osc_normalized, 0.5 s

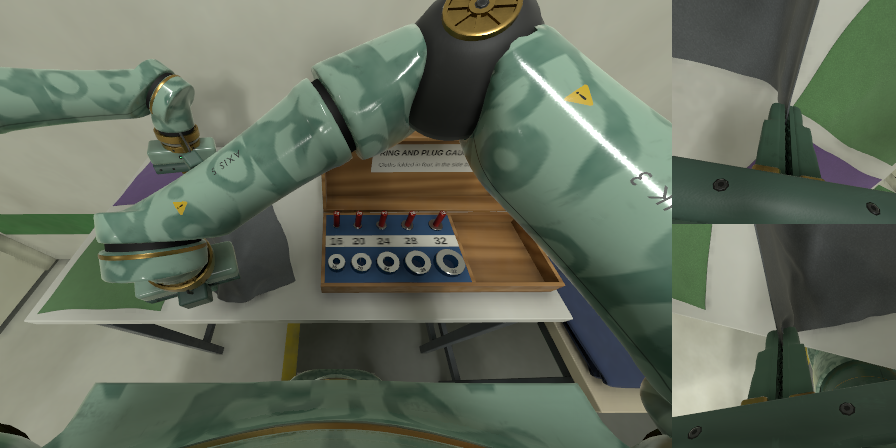R 288 221 101, 15 26 -95, 39 -90 -19, 2. L 509 315 100, -13 15 -98, -39 90 19, 2. Base. Head 0 54. Camera 149 0 479, 58 0 -81, 0 -100 0

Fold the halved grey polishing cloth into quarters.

[-0.048, 0.102, -0.106, 0.038, 0.005, 0.002, 0.99, -0.047, 0.101, -0.110, 0.033, 0.010, 0.001, 1.00, 0.000, 0.000, 0.000, 0.000, 0.000]
